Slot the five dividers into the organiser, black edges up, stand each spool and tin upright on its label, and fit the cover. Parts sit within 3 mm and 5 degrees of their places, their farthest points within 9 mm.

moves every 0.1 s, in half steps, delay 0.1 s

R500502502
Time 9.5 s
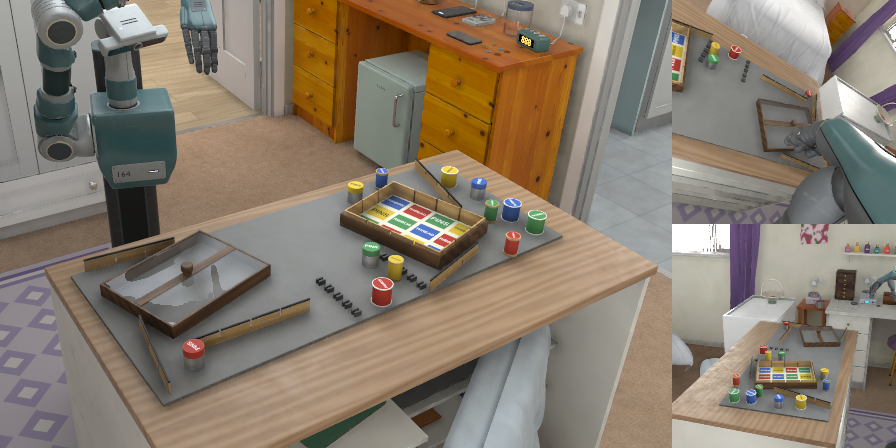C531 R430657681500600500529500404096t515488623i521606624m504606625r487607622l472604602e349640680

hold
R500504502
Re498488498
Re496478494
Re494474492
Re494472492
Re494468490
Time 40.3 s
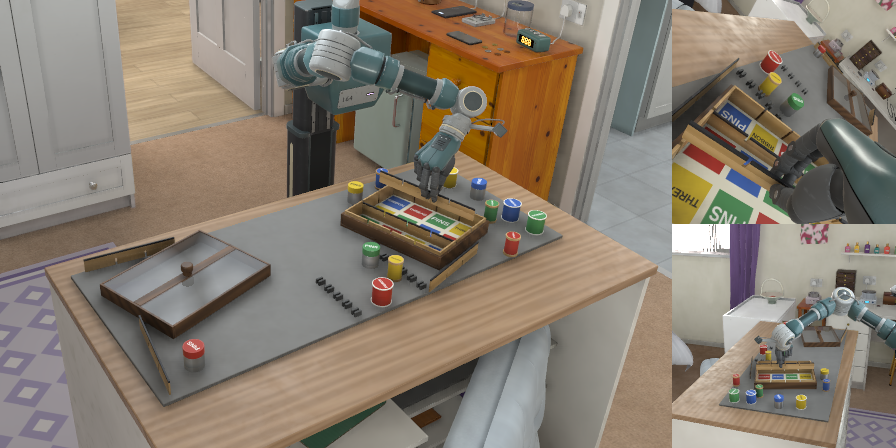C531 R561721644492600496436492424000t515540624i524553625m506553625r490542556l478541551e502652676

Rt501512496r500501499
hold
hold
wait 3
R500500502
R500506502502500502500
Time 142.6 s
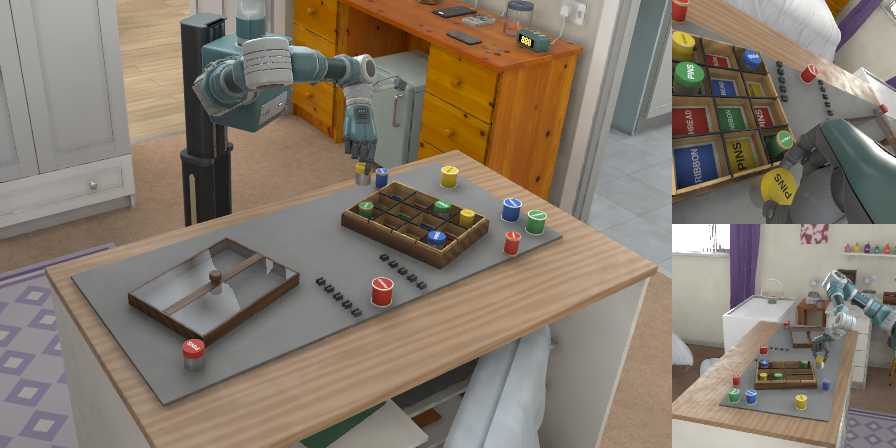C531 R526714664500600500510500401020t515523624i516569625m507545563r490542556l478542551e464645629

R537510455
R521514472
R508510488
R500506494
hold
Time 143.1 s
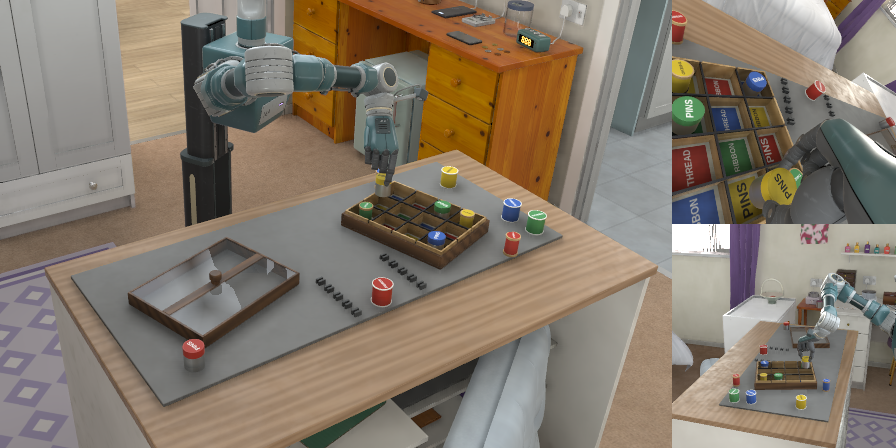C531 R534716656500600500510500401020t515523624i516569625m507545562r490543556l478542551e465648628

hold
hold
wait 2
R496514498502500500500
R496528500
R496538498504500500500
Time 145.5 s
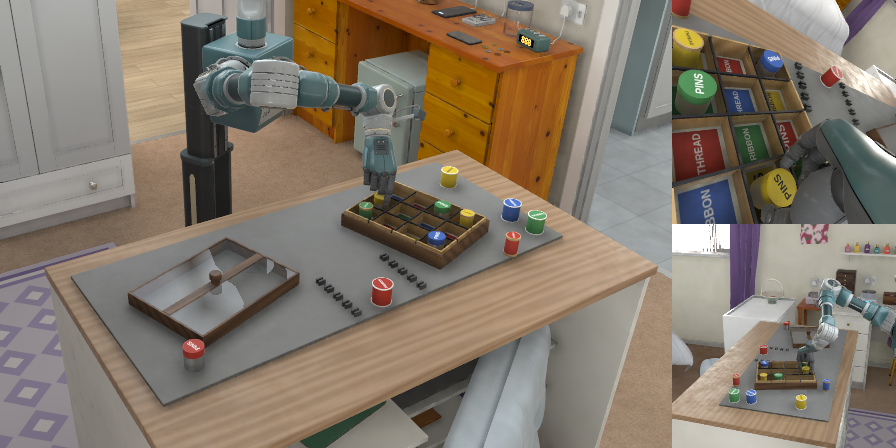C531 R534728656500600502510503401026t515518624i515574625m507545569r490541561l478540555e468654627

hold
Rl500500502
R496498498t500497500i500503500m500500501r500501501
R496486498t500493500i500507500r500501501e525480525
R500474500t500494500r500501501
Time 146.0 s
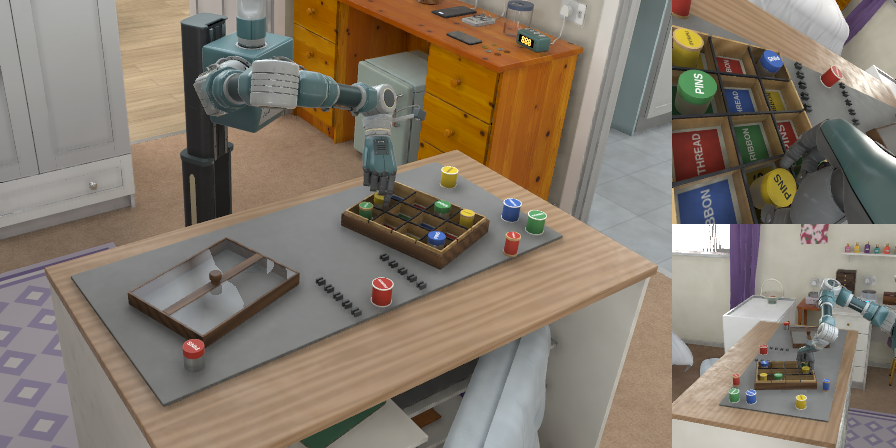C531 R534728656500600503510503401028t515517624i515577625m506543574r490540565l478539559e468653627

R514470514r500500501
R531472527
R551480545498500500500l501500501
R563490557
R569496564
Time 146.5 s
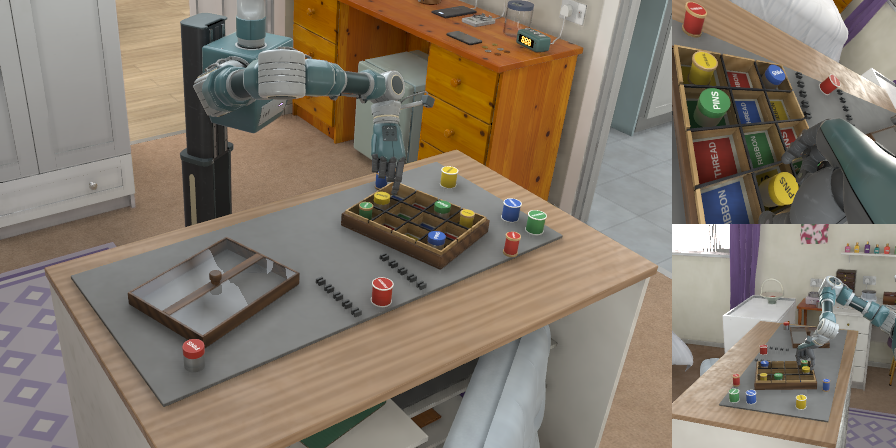C531 R544721665499600502510502401036t515512624i515582625m506543574r490540566l479539560e478650635

R571498566500500498500
R572500568
R572502568498498498500
R571502566
R569500564
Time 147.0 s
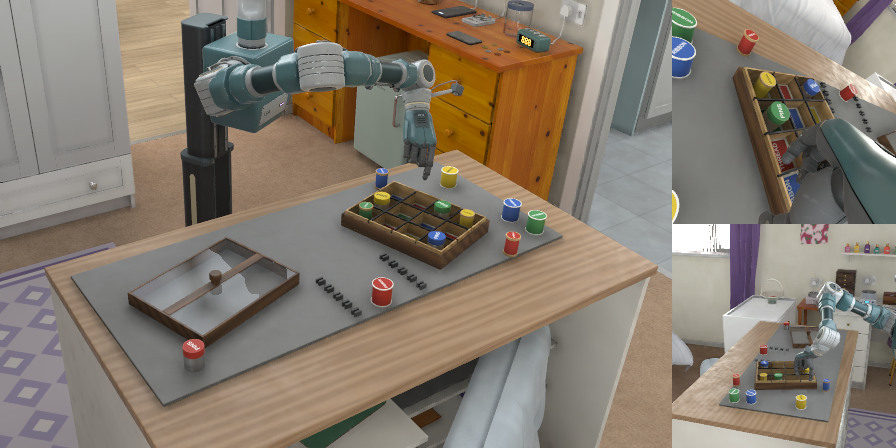C531 R564721684500600501511501401036t515512624i515582625m506543574r490540566l479539560e496653654

R559502557500500498500
R549502547e558540589
R537504535e550550573
R527508523498500498500e539548563
R512506512e529532553
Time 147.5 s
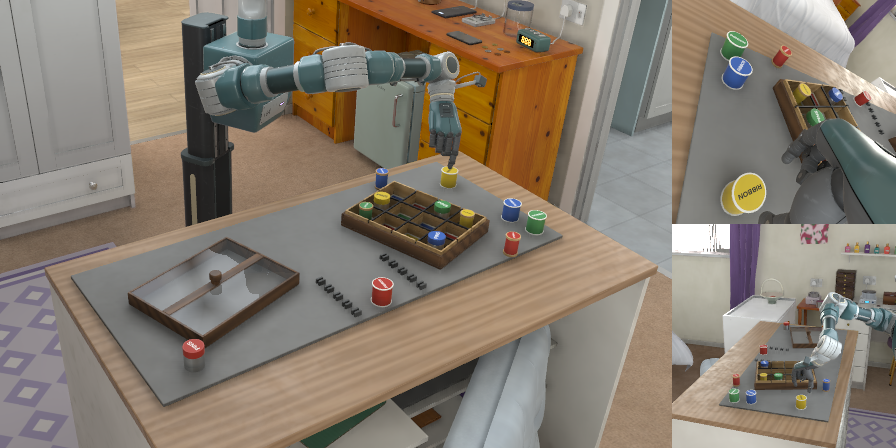C531 R577721695500600500511500401036t515512624i515582625m506543574r490540566l479539560e507661667

hold
hold
hold
R500522496t500502500i499498500e519532534
R500542498502500500500t500505500i500495500l500501499e525552531
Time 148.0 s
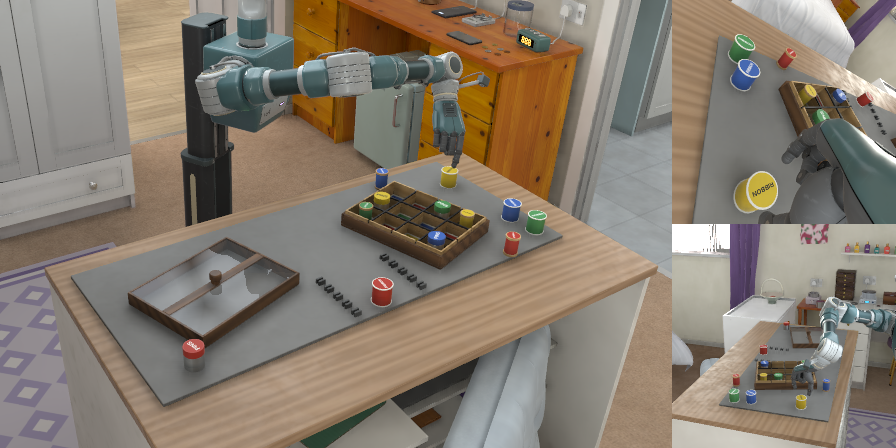C531 R578722696500600500511499401036t515512624i515582625m506543574r490540566l479539560e508663667

R500550498t500502500i500498500e525560529
R498538498e521552530
R494524498l500500501e519534534
Ri500501500
hold
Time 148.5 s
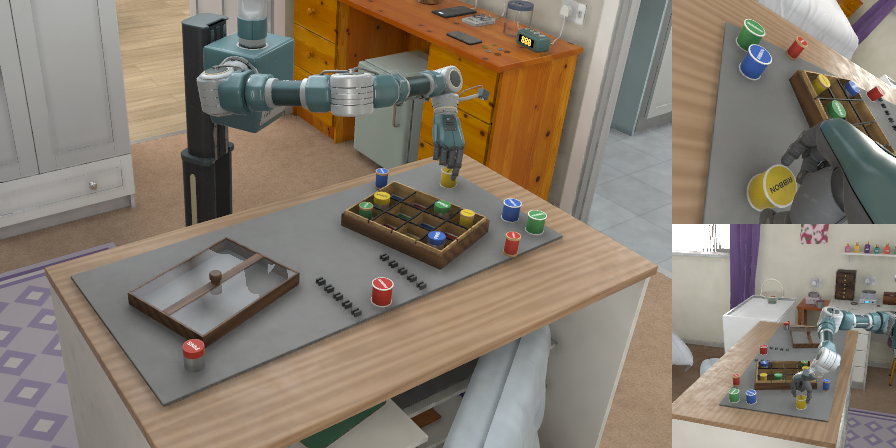C531 R579731696500600500510500401032t515514624i515579625m506543574r490540566l479539560e509673666

Rt500503500i500497500
Rt500505500i500495500
Rt500505500i500495500
Rt500504500i500495500
Rt500504500i500495500
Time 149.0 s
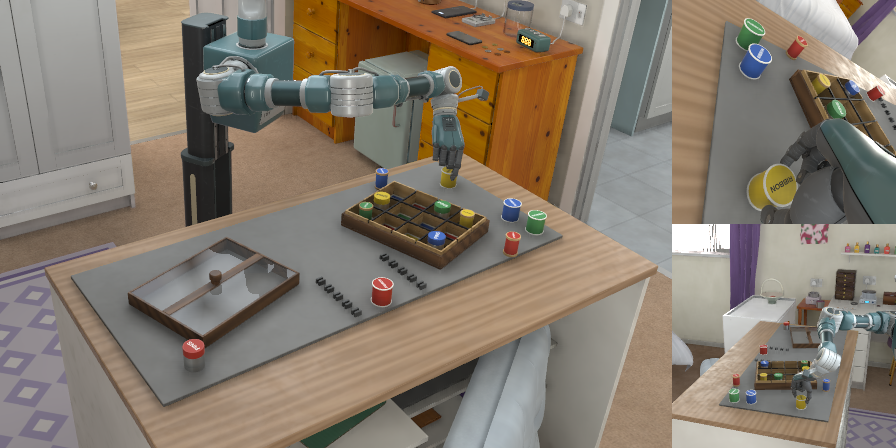C531 R579731696500600500511500401026t515519624i515575625m506543574r490540566l479539560e509673666

Rt500502500i500498500
Rt501508499i501493499m500500499r500500499l500500498
Rt501514497i501487497m500500497r500500497
Rt501515497i501485497l501500497
Rt501516496i501483496m500500497r500500497
Rt501516497m500500497r500500497l501500497
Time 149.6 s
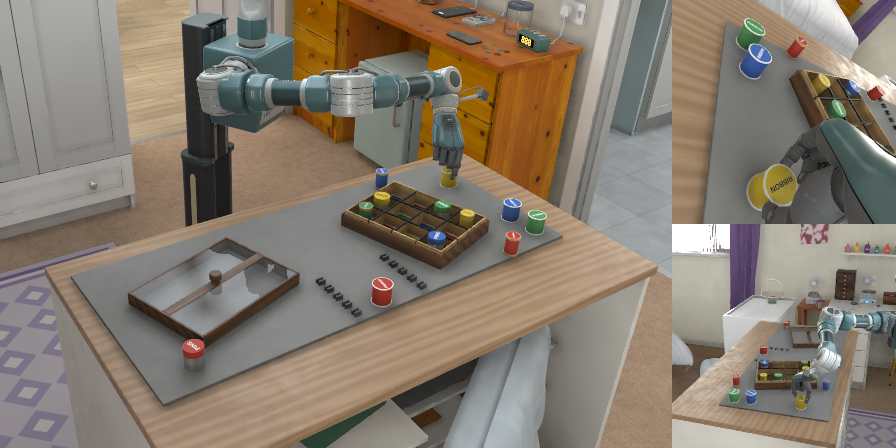C531 R579731696500600500511500401022t515521624i515573625m506543571r491540563l479539557e509673666

Rm500500497
Rm500500497r500500497l500500498
R496498496i503484497m500500497l500500498
R496484496m500500497r499500497l500500498
R496468496
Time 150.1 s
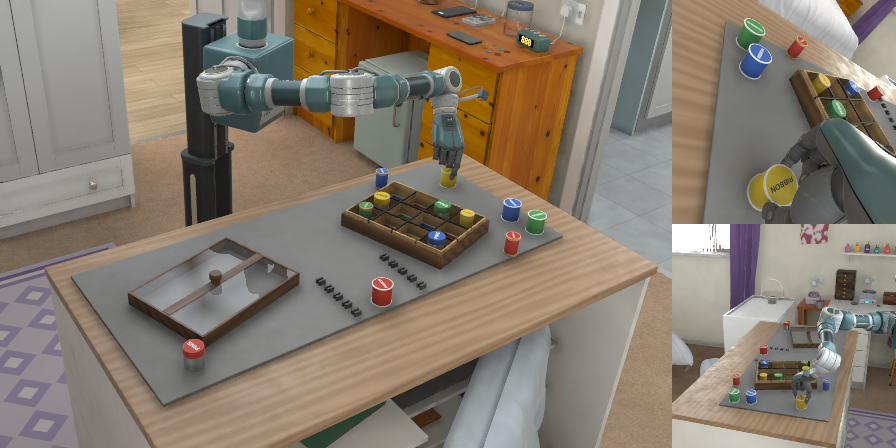C531 R579730696500600500511500401022t515521624i515573625m506544566r491540559l479540554e509672666

R492450488m501501498r500501498l500501498
R485440476
R477442451e490460500
R466456425m500501499r499502499l500501499e476444485
R460474407e467446473
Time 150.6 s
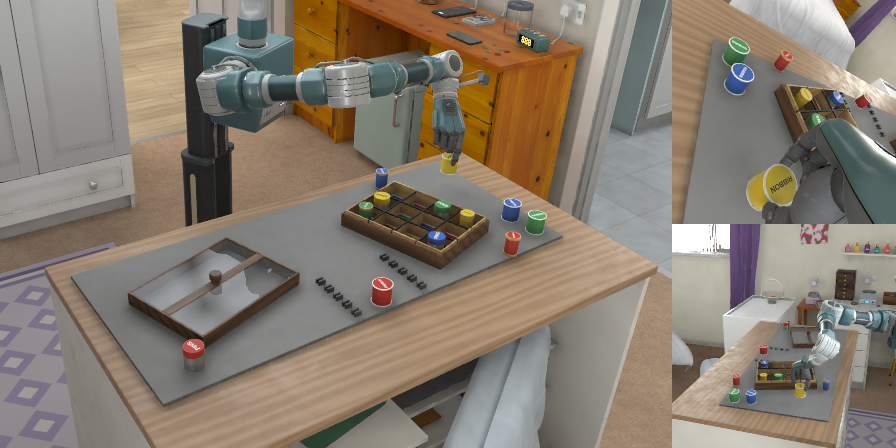C531 R575716687500600500511500401023t515521624i516573625m507545564r490541556l479541551e503661658

R456488401
R456498399
R456502397
R456502399
R456502399
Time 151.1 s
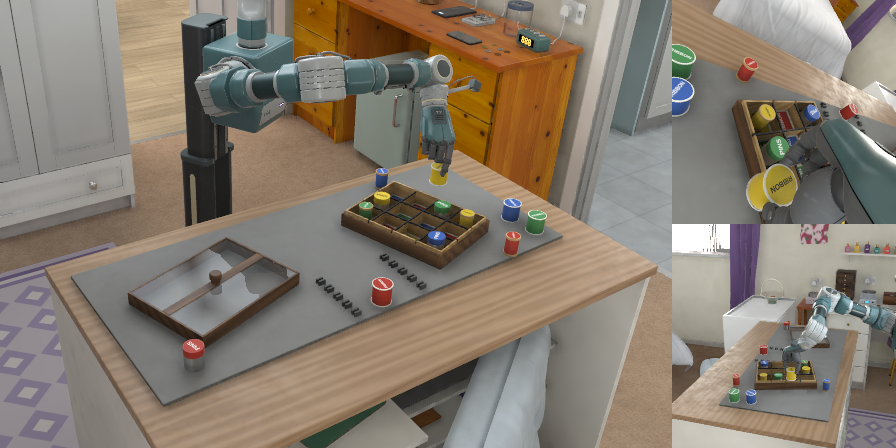C531 R565714663501600501511501401023t515521624i516573625m507545563r490542556l478541551e487657639

R456500399
R456500399
R456502401
R458502407
R462502419
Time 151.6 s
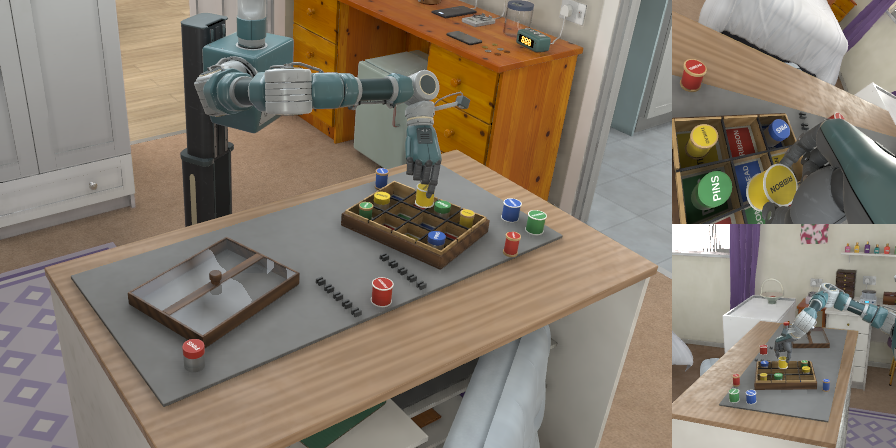C531 R553714635501600501511500401023t515521624i516573625m507545563r490542556l478541551e470659626

R470504433
R479510452
R485514470
R492512486
hold
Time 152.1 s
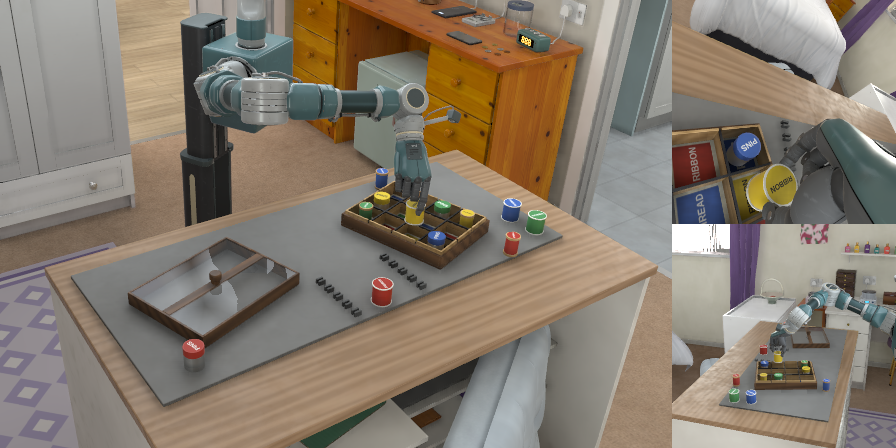C531 R549716624501600500511500401023t515521624i516573625m507545563r490542556l478541551e463661621

hold
hold
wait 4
R496514496
R496528496
R496540496500500502500
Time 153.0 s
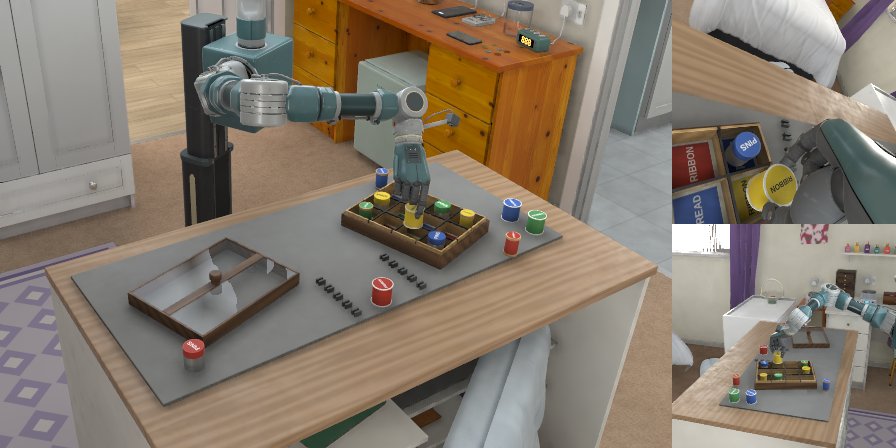C531 R548719624500600500511500401023t515521624i516573625m507545563r490542556l478541551e463663621

R498542498e530502513
R498538498
R496530498
R496524498
R496518498t502512498i501488498r500501500
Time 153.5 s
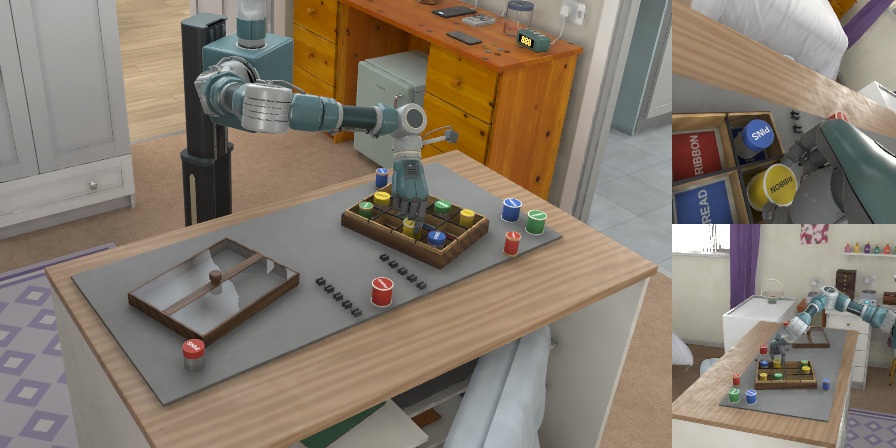C531 R548728624500600500511500401023t515521624i516573625m507545563r490542556l478541551e465665621

R498510498t500504499i500496499
Rt500499500i500501500r500499500
Ri500501500r500499500
Rt500498500i500501500
Rt500498500i500502500
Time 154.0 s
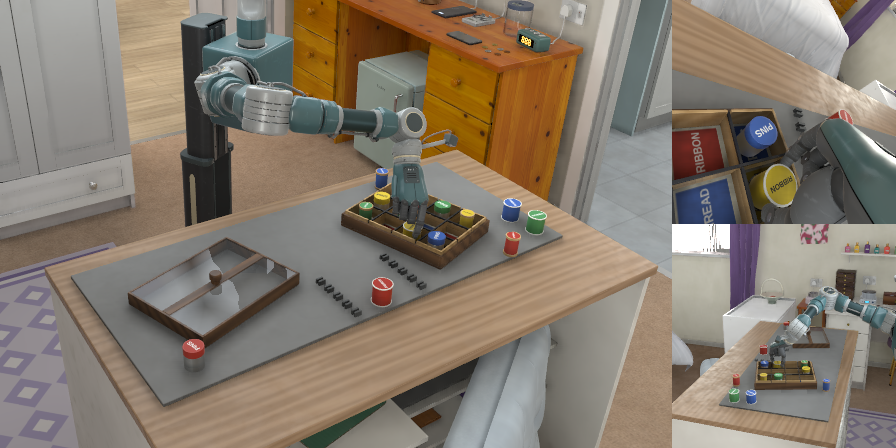C531 R548729624500600500511500401027t515519624i515575626m507545563r490542556l478541551e465666621

Rt500497500i500503500
Ri500502500m500499502r500500502l500499501
Rm500499505r500500504l500499503
Rm500500506r500501505l501497504
Rm499500506r500499506l501499505
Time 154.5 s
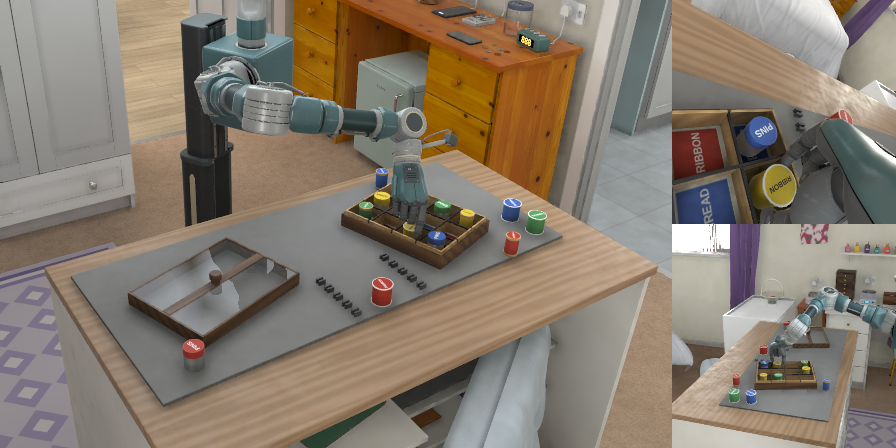C531 R548729624500600500511500401030t515516624i515577625m507544568r490542560l478540554e465666621

Rm499500505r500500504
Rm500499504r500500502l500500502
Rm500499503r500500502l500500502
hold
R496498498t500499500i500502500l500500502
R496486498r500499501
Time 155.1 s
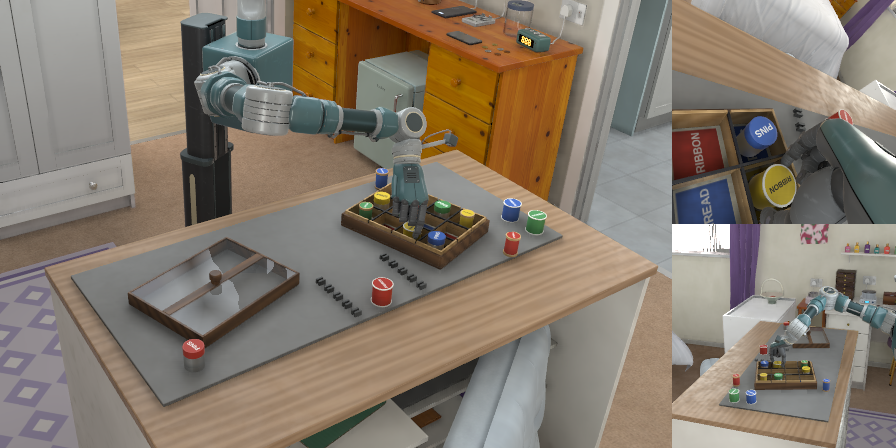C531 R548729624500600500511500401030t515516624i515578625m506543574r490541565l478539558e465666621

R492472494
R478466478500502500500
R457470461500504500500
R439480441500504500500
R426490428500506500500
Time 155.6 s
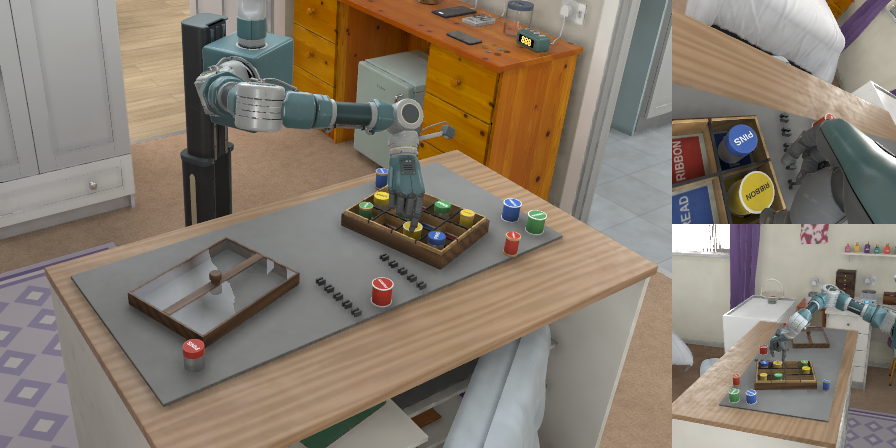C531 R541721617500600500509500400031t515515624i515579625m506543574r490540566l478539560e455664618

R420498422500506500500
R420502420500506500500
R420502420500506500500
R418502422500506500500e440506493
R418502422500506500500
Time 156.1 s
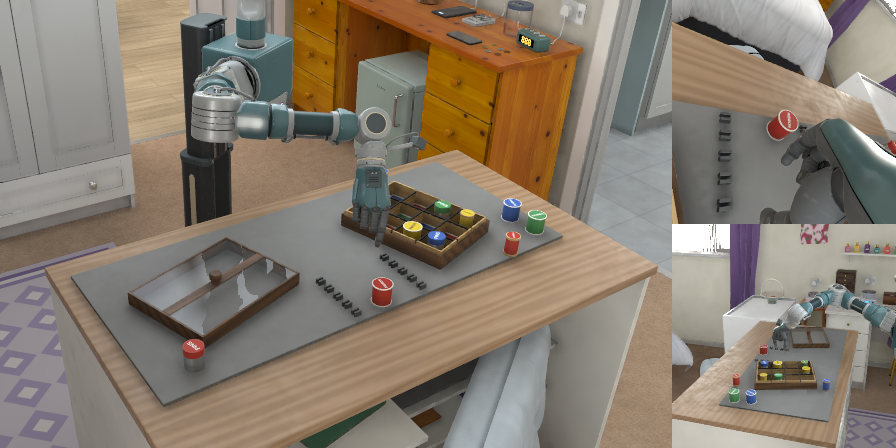C531 R522721598500600500504500400031t515515624i515579625m506543574r490540566l478539560e433668613

R418500420
R420502420500504500500
R418502420500506500500
R420502420500506500500
R420500420498506500500
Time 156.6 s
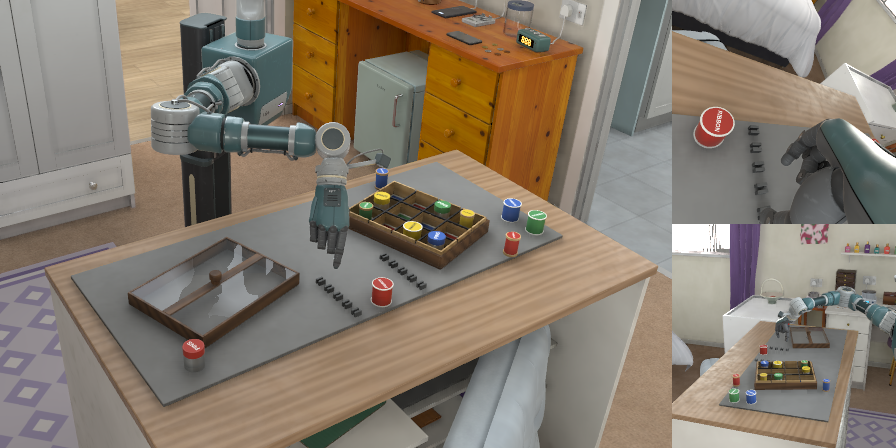C531 R501721577500600500499500400031t515515624i515579625m506543574r490540566l478539560e415676613

R420502422498506500500
R418502422500506500500
R418502420500506500500
R420502420500506500500
R420504420500506500500
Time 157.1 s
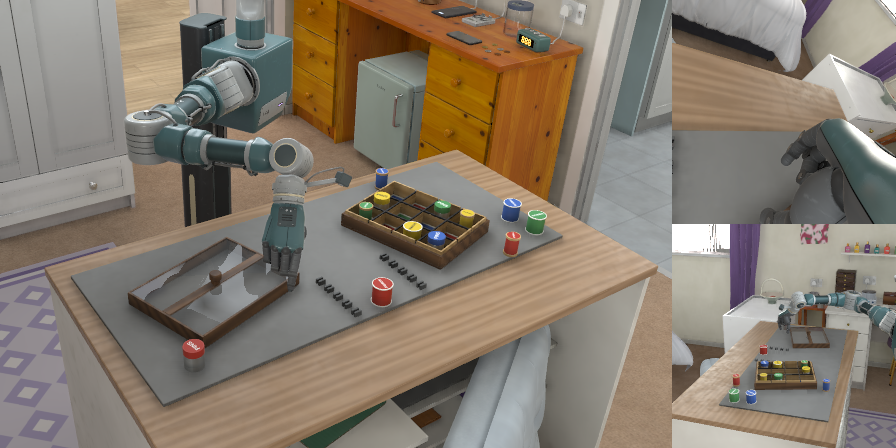C531 R479720556500600500494500400031t515515624i515579625m506543574r490540566l478539560e404682616

R420502420500506500500
R420502420498506500500
R420502420498506500500
R420504420
R424504422500504500500
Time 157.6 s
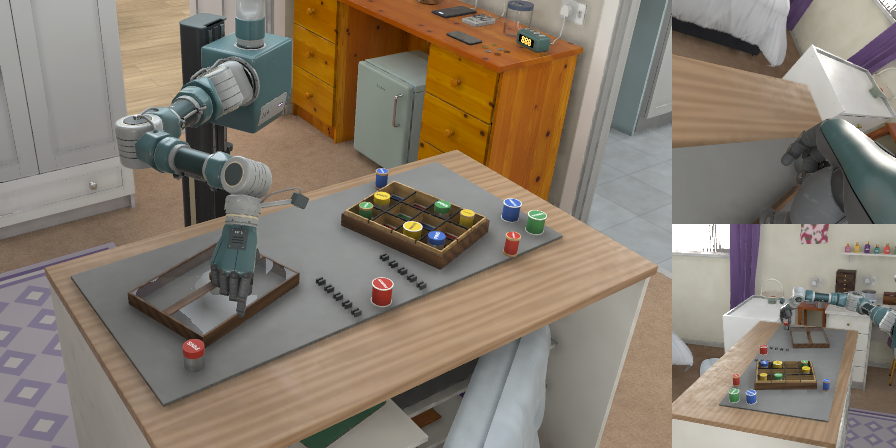C531 R458720536500600500488500401031t515515624i515579625m506543574r490540566l478539560e401683616

R432504429500506500500
R443506439e510490498
R455508451500504500500e508488500
R467510461e504490502
R481510476
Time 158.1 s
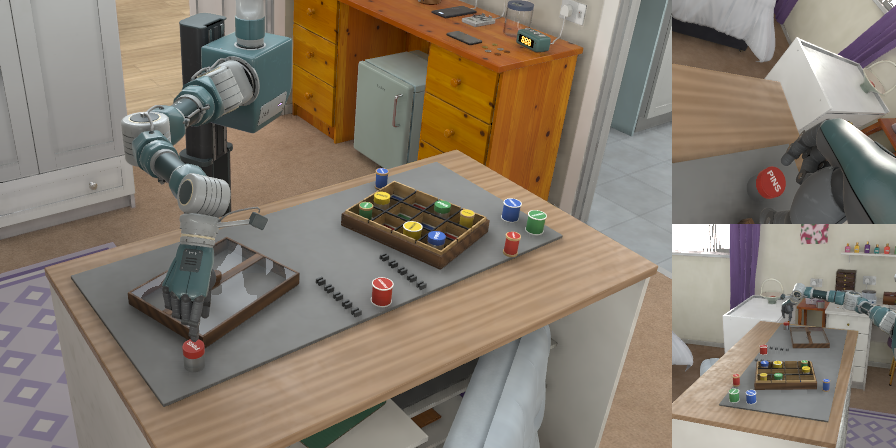C531 R443721520500600500484500401031t515515624i515579625m506543574r490540566l478539560e406681615

R492508488
R498504494
hold
R500508494500500500500t500501500i500498500
R502526492t500505500i500495500
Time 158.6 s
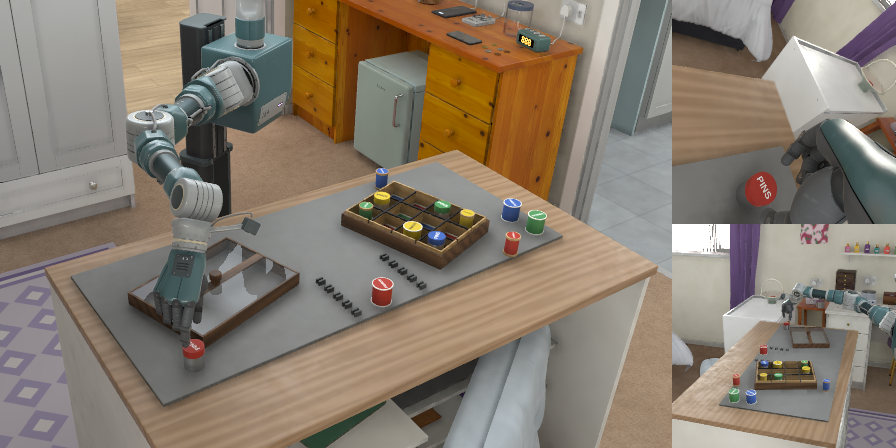C531 R442722519500600499484499401030t515516624i515578625m506543574r490540566l478539560e406680615

R504544492t500501500i500498500
R504550492
R500544494
R498528494
hold
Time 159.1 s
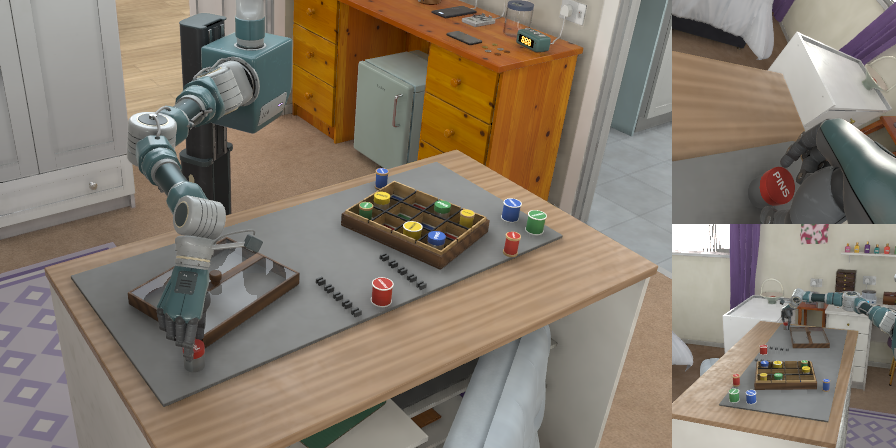C531 R442731519500600499484499401029t515516624i515577626m506543574r490540566l478539560e407682615

hold
Rt501503500i500497500
Rt501505500i500495500
Rt500505500i500495500
Rt500504500i500495500
Rt500504500i500495500
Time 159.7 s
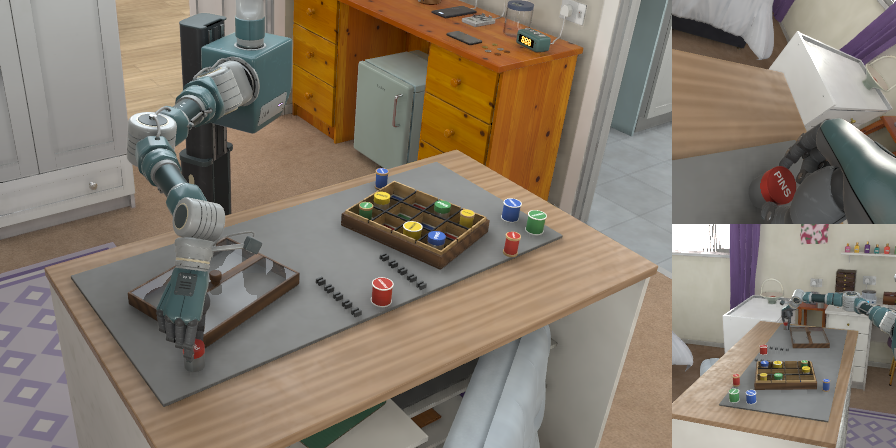C531 R442731519500600499484499401021t515521625i515572626m506543574r490540566l478539560e407682615

Rt500500499i500499500
Rt500506499i500493499m500500499r500500499l501500499
Rt500512498i501488497m500500497r500500497l501500497
Rt501516497i502484496m500500497
Rm500500497r500500497l501500497
Rt501517496i502484496m500500497r500500497
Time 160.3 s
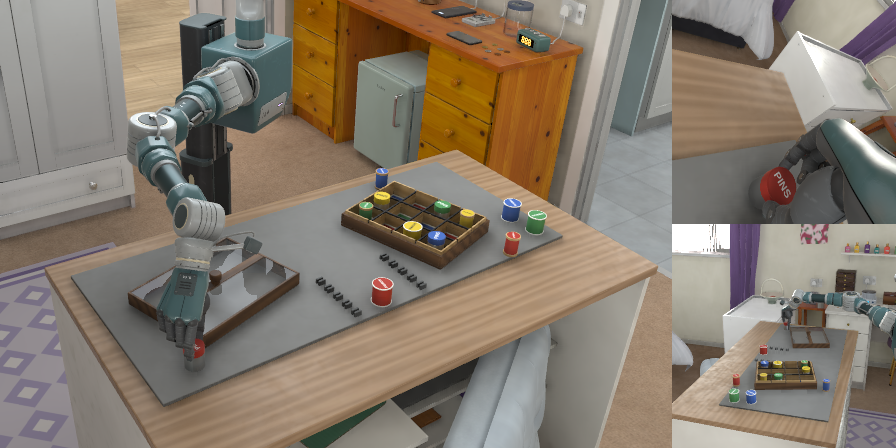C531 R442731519500600499484499401019t515522624i516570625m506543571r490540563l479539556e407682615

Rm500500497r500500497l501501498
Rm500500497r500500497l500500498
R500502494
R500488494m500500497r500501497l500500498
R500468494
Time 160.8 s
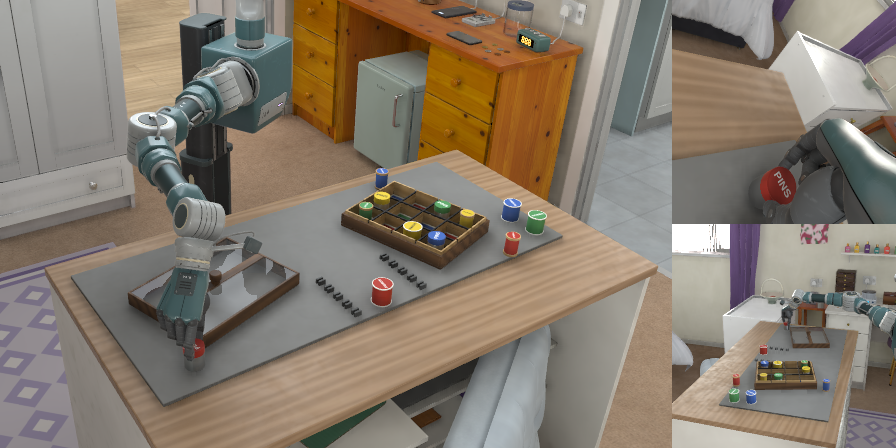C531 R442729519500600499484499401019t515523624i515570625m506543566r490540559l479539553e407682615

R498446496m500500497l500501499
R502436502m500501498r499501499l500501499
R523442528502498500500
R547460555502496500500
R562480575500494500500m500501499r500501499l500501499
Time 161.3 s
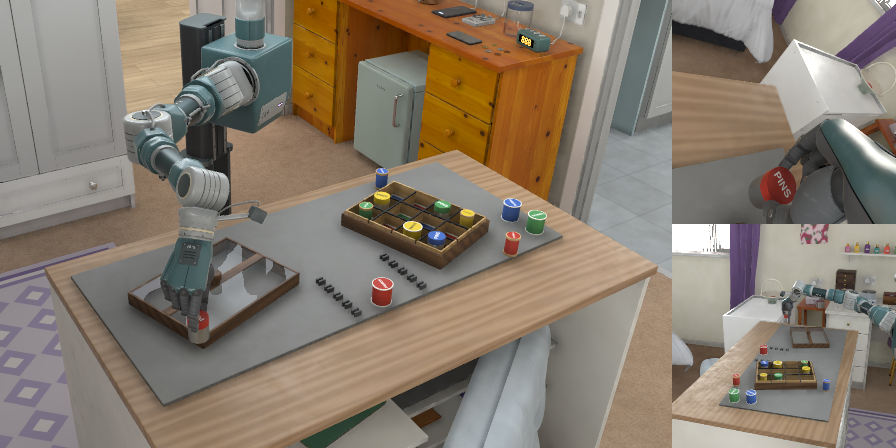C531 R448715525500600500486500401019t515523624i515570625m506544563r490542557l478540552e404681616

R566494581500494500500
R568502583502494500500
R568504585502494500500
R568506585502494500500
R568506585502494498500
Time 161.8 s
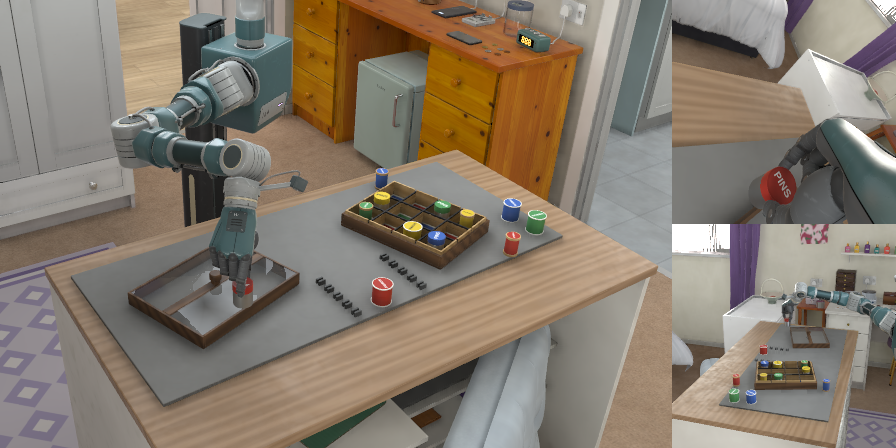C531 R465713547500600499491499400020t515523624i515570625m506545562r490542556l478541551e399684617

R570504584502494498500
R570504584502494500500
R570504584502494500500e532472491
R568504585504494500500e540468489
R566502583502494500500e546464489
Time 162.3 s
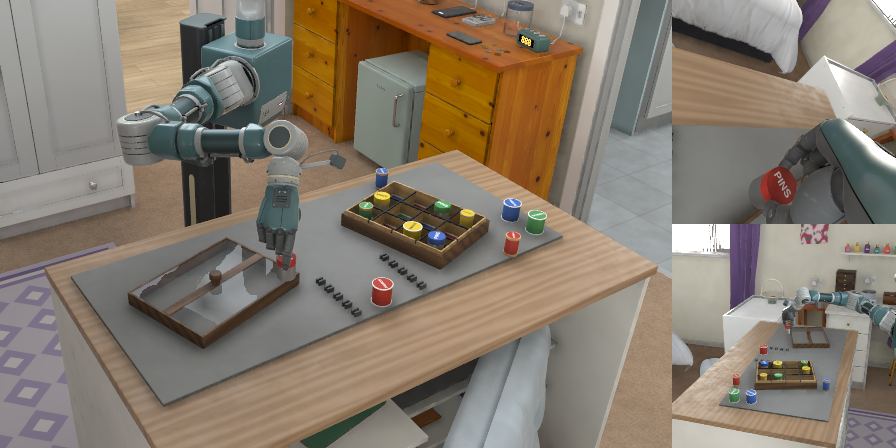C531 R485713570500600499496499400020t515523624i515570625m506545562r490542556l478541551e404680616

R566502583502494500500e552464489
R568500585502494498500e560454491
R568502585502494500500e568456490
R566502583502494500500e580452494
R566504583502494500500t503516497r500501500
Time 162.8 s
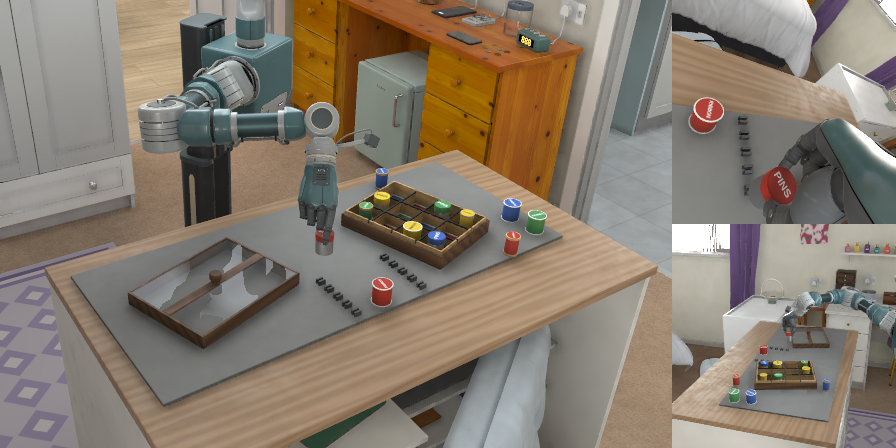C531 R503714593500600500501500400020t515523624i515570625m506545562r490542556l478541551e417672613

R566500583500494498500
R566500585502494498500
R568500585502494500500
R568500583502494500500t500516496
R566502581500494500500e609456524
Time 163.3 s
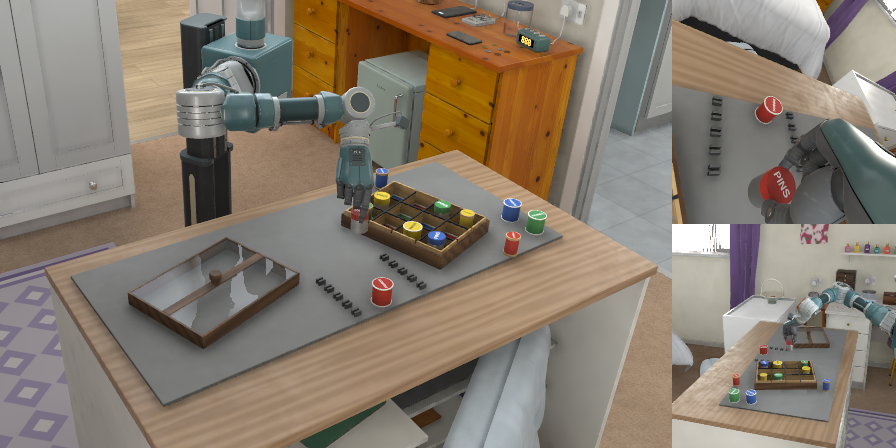C531 R522713615500600500506500400020t516523625i515570625m506545562r490543556l478541551e437664614

R560502577500494500500
R554500567
R543502555502496498500
R529510537
R514514522
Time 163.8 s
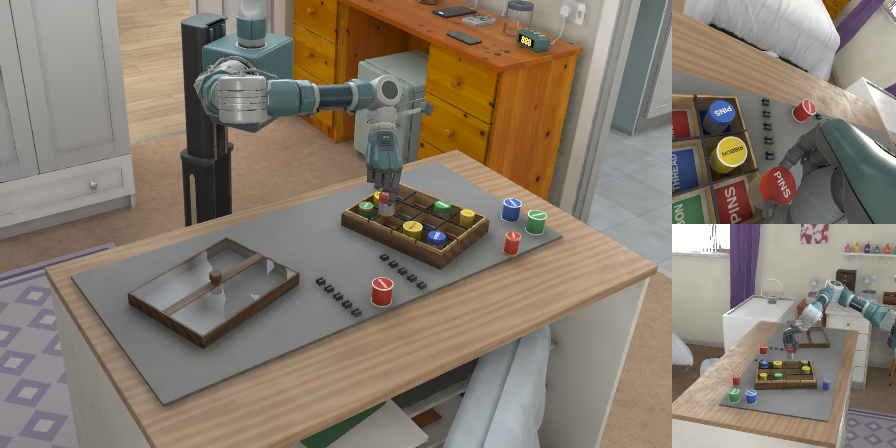C531 R535714632500600500510500401019t516523624i515570625m506545562r490543556l478541551e454659619

R504510508
R500504500
hold
hold
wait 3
R496516498
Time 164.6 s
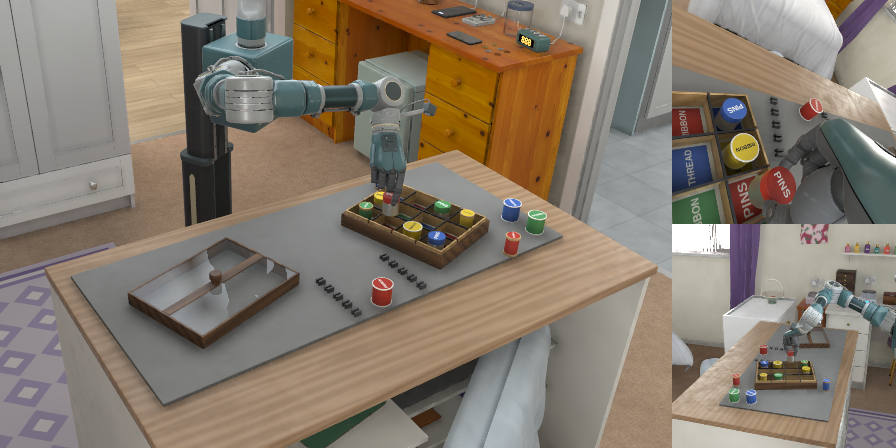C531 R536715633500600500510500401019t516523624i515570625m506545562r490543556l478541551e456659619

R494530498
R494540498502500500500
R496542496
R496540498
R496534498502500500500
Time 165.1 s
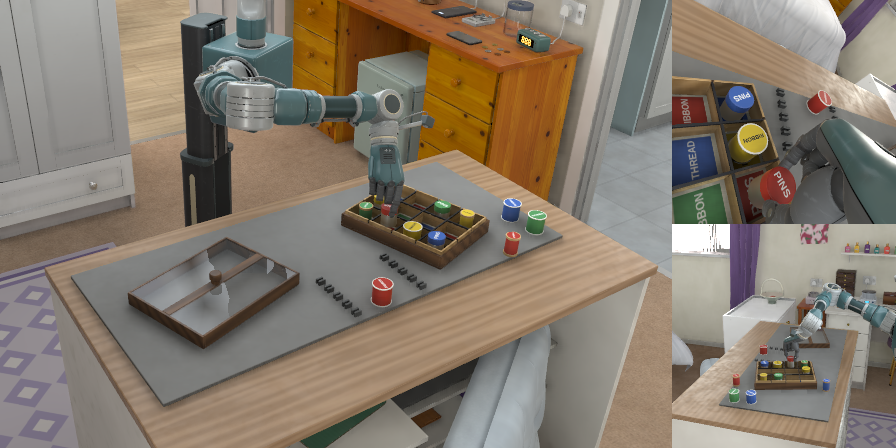C531 R536725633500600501510501401019t516523624i515570625m506545562r490543556l478541551e457663618

R496526498
R498518498t500512497i501488497
R498510498t500504499i500496499
Rt500499500i500501500
Rt500499500
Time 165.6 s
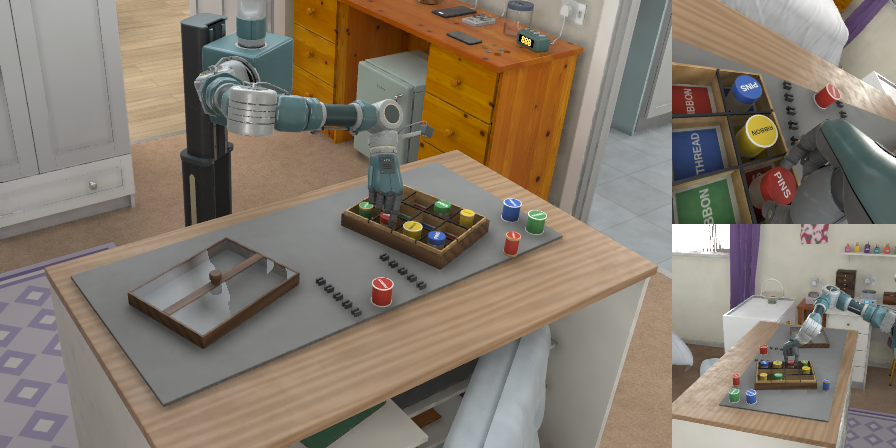C531 R536729633500600502510502401021t515522624i515571625m506545562r490543556l478541551e457665618

Rt500498500i500501500
Rt500498500i500502500
Rt500497500i500504500
Rm500499502r500499501l500499501
Rt500499500m500499506r500500503l501498503
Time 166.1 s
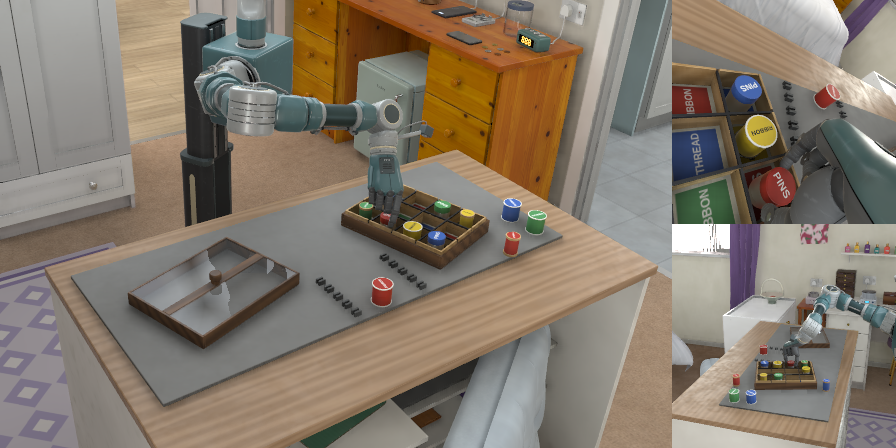C531 R536728633500600502510502401027t515518624i515575626m506545563r490543556l478541551e457665618

Rr500499504l501498505
Rm500500506
Rm500500506r500497504
Rr500498504l500500502
Rm500500503r500498503
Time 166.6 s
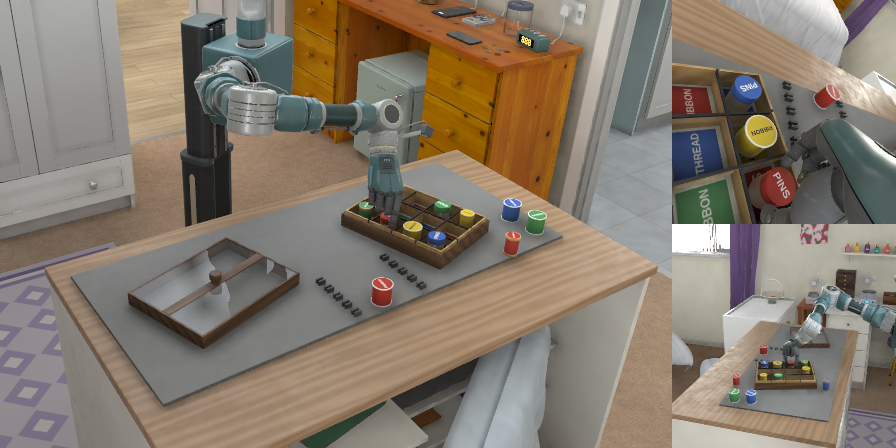C531 R536728633500600502510502401027t515518624i515576626m506544573r490540563l479539556e457665618

Rr500500502l500500502
Rr500500502
Rl500500502
R498498498t500498500i500502500r500501501
R496486498t500494500i500506500
R496474494
R493470474e510476512
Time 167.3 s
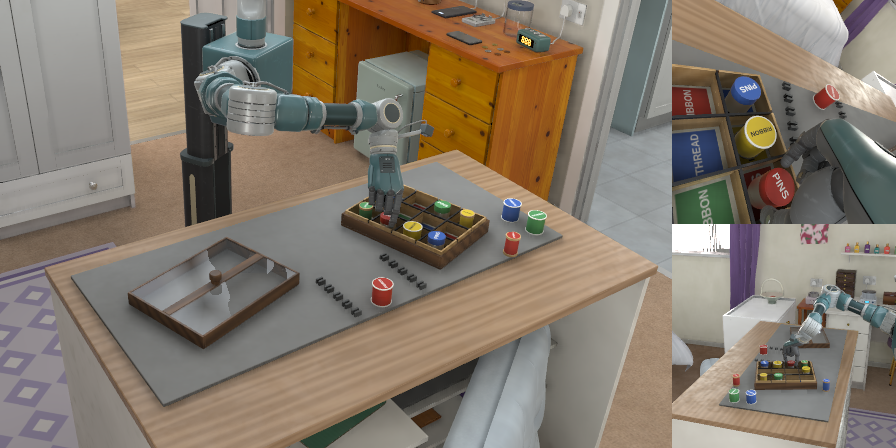C531 R536726633500600502510502401032t515514624i515580626m506544574r490540566l478539559e456664618

R493470448
R490478422498500500500
R486490406
R486498396
R486500392
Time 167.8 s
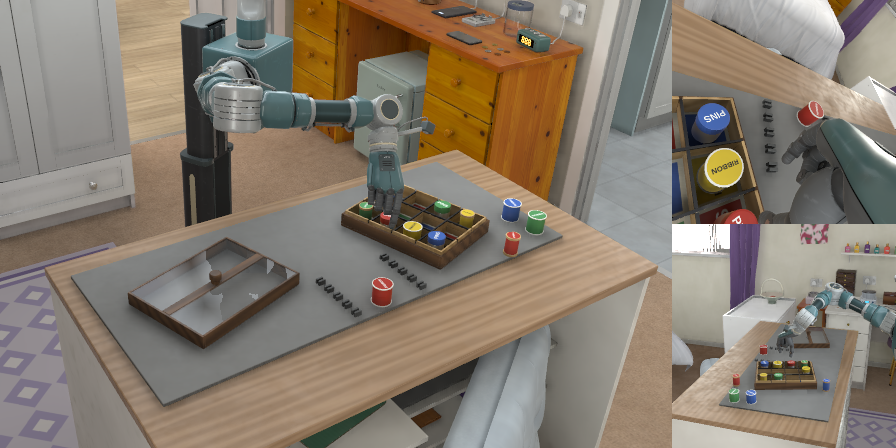C531 R534721616500600501510501401035t515512624i515582626m506544574r490540566l478539559e447665616

R486502392
R486502392498500500500
R486502394e500500500
R486500396e506496502
R486502408e510498502
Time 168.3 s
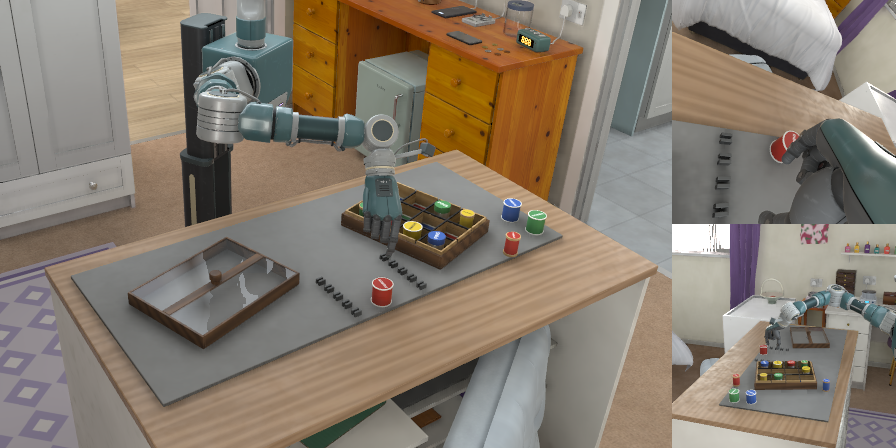C531 R530721585499600501510501401035t515512624i515582626m506544574r490540566l478539559e442668614

R488504422498500498500e514500502
R491506438
R493506454
R495504476
R498502492
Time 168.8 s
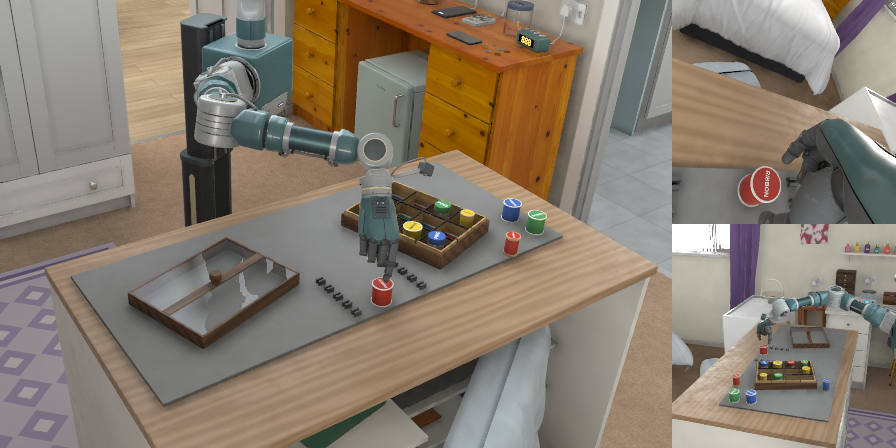C531 R528721571500600500510500401035t515512624i515582626m506544574r490540566l478539559e442669613

R498502498
hold
R498506498t500502500i500498500
R500522498t500506500i500496500l501500500
R502540498t500501500i500498500
R500548498
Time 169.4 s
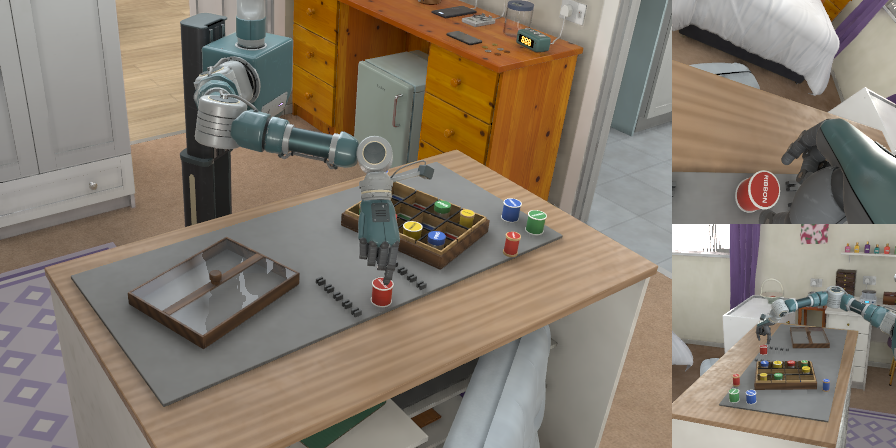C531 R529724571500600500510500401031t515515624i515579626m506544574r490540566l479539559e443671613

R500540498t500498500i500501500
R498524498500500500500
hold
hold
Rt500503500i500497500
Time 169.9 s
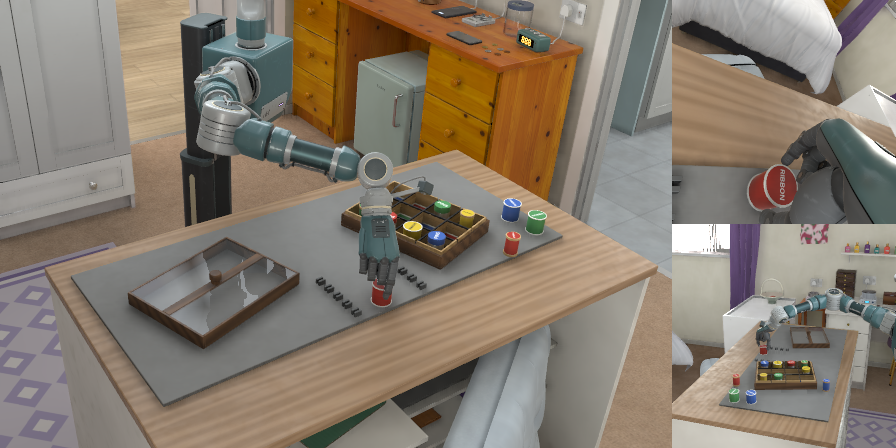C531 R529731570500600500510500401033t515514624i515579626m506544574r490540566l479539559e443673613

Rt500505500i500495500
Rt500505500i500495500
Rt500505500i500495500
Rt500504500i500494500
Rt500502500i500497500
Rt500508498i501492498m500500499r500500499l500500499
